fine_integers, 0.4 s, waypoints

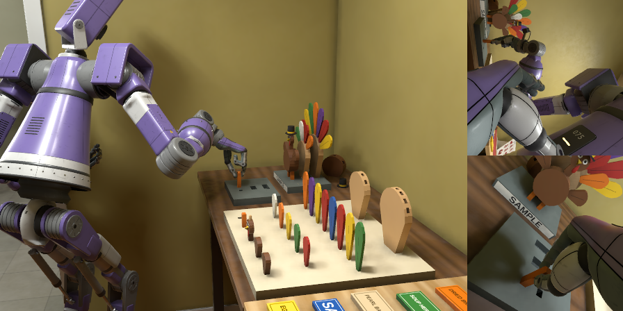R 296 -475 74, -13 -18 -97, 49 -86 9, 0, tips 15 36 124, 16 58 125, 6 45 63, -10 43 56. L 104 34 178, -57 -44 70, -57 82 4, 96, tips 15 12 123, 21 -106 124, 4 -106 125, -13 -107 122. Base. Camera -1215 -1027 583, 90 34 -27, 35 -94 -3
29570,-47498,7363,28917,7515,-2636,45,1510,3624,12410,1588,5838,12510,641,4500,6256,-1002,4301,5550,10367,3409,17849,2837,-7606,5595,9600,1508,1204,12307,2106,-10574,12420,399,-10628,12528,-1251,-10683,12157,0,0,0

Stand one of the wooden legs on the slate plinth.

29570,-47498,6963,28918,7516,-2623,0,1627,4781,12016,1775,4856,12124,637,4499,6243,-998,4219,5603,10294,3484,17876,2830,-7624,5581,9600,1509,1202,12308,2106,-10574,12421,399,-10628,12528,-1251,-10683,12157,-1,7,3
